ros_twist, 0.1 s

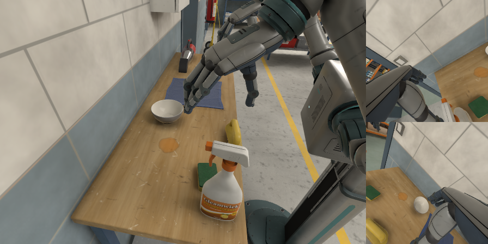R 433 0 367, 0 0 -100, 92 38 0, 93, tips 15 -10 122, 21 103 119, 4 105 123, -13 105 119, -28 101 98. L 410 378 374, 0 0 -100, -92 -38 0, 93, tips 15 10 122, 21 -103 119, 4 -105 123, -13 -106 119, -28 -102 98. Camera 370 676 553, 27 -74 -62, -93 -36 1

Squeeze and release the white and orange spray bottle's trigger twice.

right_twist: {linear: {x: 0.001, y: 0.000, z: 0.001}, angular: {x: 0.00, y: 0.00, z: 0.00}}
right_gripper: {position: 0.093}
right_thumb: {thumb_x: 0.000, thumb_y: 0.000, thumb_z: 0.000}
right_index: {index_x: 0.000, index_y: 0.000, index_z: 0.000}
right_middle: {middle_x: 0.000, middle_y: 0.000, middle_z: 0.000}
right_ring: {ring_x: 0.000, ring_y: 0.000, ring_z: 0.000}
right_little: {little_x: 0.000, little_y: 0.000, little_z: 0.000}
left_twist: {linear: {x: 0.000, y: 0.000, z: -0.001}, angular: {x: 0.00, y: 0.00, z: 0.00}}
left_gripper: {position: 0.093}
left_thumb: {thumb_x: 0.000, thumb_y: 0.000, thumb_z: 0.000}
left_index: {index_x: 0.000, index_y: 0.000, index_z: 0.000}
left_middle: {middle_x: 0.000, middle_y: 0.000, middle_z: 0.000}
left_ring: {ring_x: 0.000, ring_y: 0.000, ring_z: 0.000}
left_little: {little_x: 0.000, little_y: 0.000, little_z: 0.000}
